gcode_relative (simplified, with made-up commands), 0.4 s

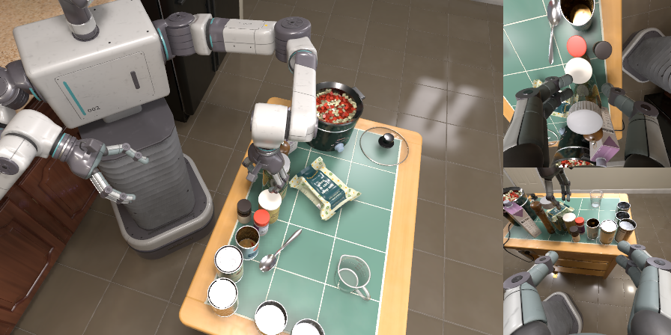R 478 -27 288, 49 66 -57, 80 -61 -2, 88, tips 0 -53 145, 12 52 147, -12 52 147. L 580 270 201, 1 0 -100, -86 -51 -1, 42, tips 0 30 145, 12 -29 147, -12 -29 147. Camera 978 16 999, -47 26 -84, 46 89 1

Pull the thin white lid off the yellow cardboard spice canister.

T1 G91 G1 X0.0 Y0.0 Z0.0 A0.0 B0.0 C0.0 S88.1
T2 G91 G1 X11.0 Y6.4 Z-23.6 A0.0 B0.2 C4.8 S82.7
T2 M100 (thumb) 0.0 16.2 0.0
T2 M100 (index) 0.0 -16.9 0.0
T2 M100 (middle) 0.0 -15.9 0.0
